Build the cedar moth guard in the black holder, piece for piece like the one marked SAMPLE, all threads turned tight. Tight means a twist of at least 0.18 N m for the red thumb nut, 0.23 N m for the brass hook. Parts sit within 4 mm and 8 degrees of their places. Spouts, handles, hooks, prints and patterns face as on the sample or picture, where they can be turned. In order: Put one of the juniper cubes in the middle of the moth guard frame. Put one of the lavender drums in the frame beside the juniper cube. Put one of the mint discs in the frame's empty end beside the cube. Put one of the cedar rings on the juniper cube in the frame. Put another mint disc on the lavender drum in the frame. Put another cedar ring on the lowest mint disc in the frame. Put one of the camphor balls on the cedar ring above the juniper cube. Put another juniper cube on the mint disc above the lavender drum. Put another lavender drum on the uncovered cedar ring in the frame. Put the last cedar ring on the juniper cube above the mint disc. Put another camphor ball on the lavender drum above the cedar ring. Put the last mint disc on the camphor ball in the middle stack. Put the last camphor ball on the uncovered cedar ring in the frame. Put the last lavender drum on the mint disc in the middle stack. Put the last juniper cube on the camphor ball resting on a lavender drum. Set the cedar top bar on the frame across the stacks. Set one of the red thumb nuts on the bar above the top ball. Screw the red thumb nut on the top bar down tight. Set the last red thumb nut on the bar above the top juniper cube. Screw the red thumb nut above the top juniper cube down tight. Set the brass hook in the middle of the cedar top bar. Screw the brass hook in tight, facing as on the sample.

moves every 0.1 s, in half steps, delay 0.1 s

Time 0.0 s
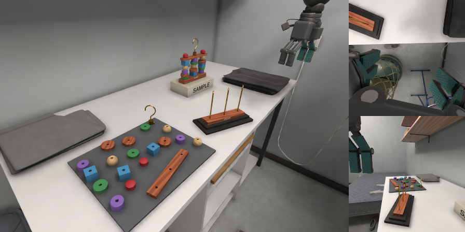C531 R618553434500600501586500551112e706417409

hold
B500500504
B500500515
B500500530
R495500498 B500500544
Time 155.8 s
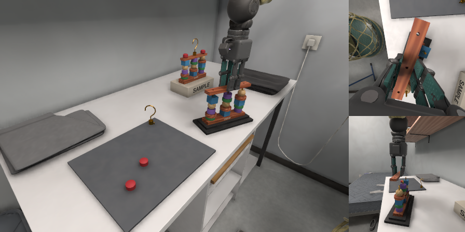C531 R550563408500600499454501589027e648444447

R510514533e513512510
R503512513
hold
R500500500
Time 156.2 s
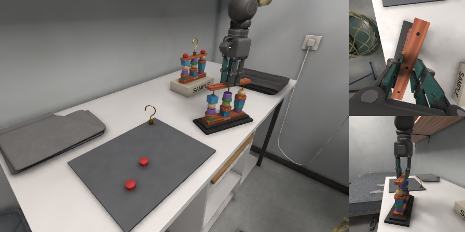C531 R552565415500600500456500590027e650445448

hold
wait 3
R499500498
hold
hold
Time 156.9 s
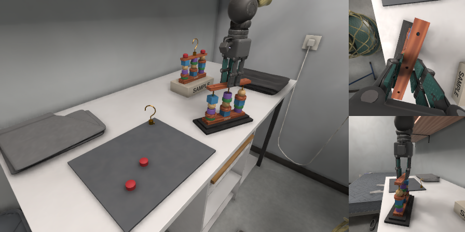C531 R552565415500600500456500590027e650445448

hold
R500506497
R500512497
R502518499
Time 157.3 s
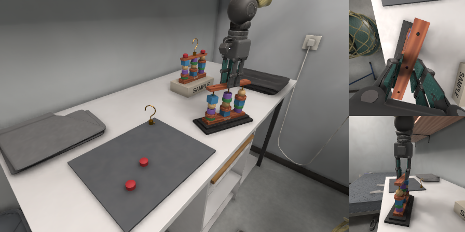C531 R552566415500600500456500590027e649445448

R500520500
R500522500
R499520498
R500514497
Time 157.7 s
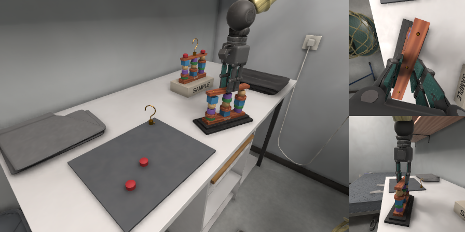C531 R552571415500600500456500590027e646447449

hold
hold
R500498500
R500498500500500500512
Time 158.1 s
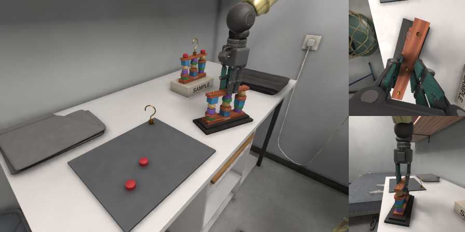C531 R552571415500600500456500590027e646447449

hold
hold
hold
hold
